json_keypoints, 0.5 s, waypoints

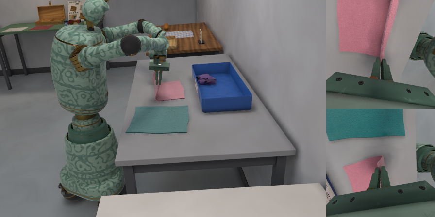R 479 -155 901, -13 -10 -99, -99 -2 14, 5. L 470 84 903, -14 -11 -98, -99 -3 15, 5. Base. Camera 517 -1773 1510, -1 90 -43, 100 -2 -7
{"right": {"points": [495.3, -142.7, 1019.5, 491.3, -155.1, 899.6, 466.9, -155.5, 903.0]}, "left": {"points": [487.3, 97.2, 1020.7, 458.1, 83.5, 904.4, 482.6, 84.2, 900.8]}, "base": [0.0, 0.0, 0.000]}

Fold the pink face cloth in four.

{"right": {"points": [595.8, -139.9, 972.5, 578.3, -152.5, 853.9, 556.6, -152.7, 859.2]}, "left": {"points": [586.0, 100.5, 972.9, 546.2, 87.1, 859.9, 569.2, 87.8, 854.2]}, "base": [-0.1, -0.2, 0.000]}
